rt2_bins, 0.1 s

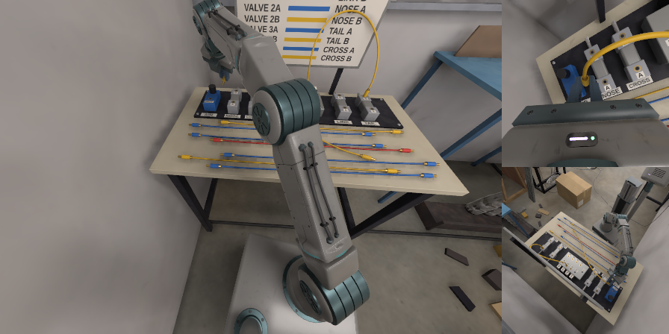R 629 429 153, 50 12 -86, -17 -96 -23, 13. Base. Camera -4 168 454, 59 14 -79, 24 -97 0

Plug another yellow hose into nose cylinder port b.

0 141 124 126 121 119 136 255 128 128 128
